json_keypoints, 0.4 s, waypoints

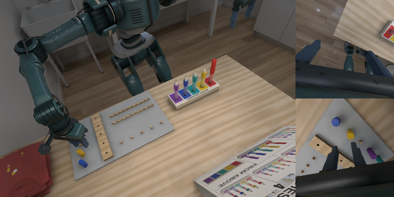R 396 -581 83, 0 0 -100, -74 -67 0, 31. L 463 278 244, 0 0 -100, 0 -100 0, 110. Base. Camera 829 -492 640, -57 32 -75, 62 77 -14
{"right": {"points": [396.2, -581.5, 203.1, 415.2, -564.3, 83.2, 377.5, -598.4, 83.1]}, "left": {"points": [462.5, 278.1, 363.9, 462.6, 213.0, 243.9, 462.6, 343.0, 243.9]}, "base": [0.0, 0.0, 0.000]}

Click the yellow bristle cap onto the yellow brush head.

{"right": {"points": [390.9, -606.3, 189.6, 411.1, -590.3, 69.7, 372.5, -623.4, 69.5]}, "left": {"points": [462.4, 278.2, 364.0, 462.4, 213.2, 244.0, 462.4, 343.2, 244.0]}, "base": [-0.2, 0.1, 0.000]}
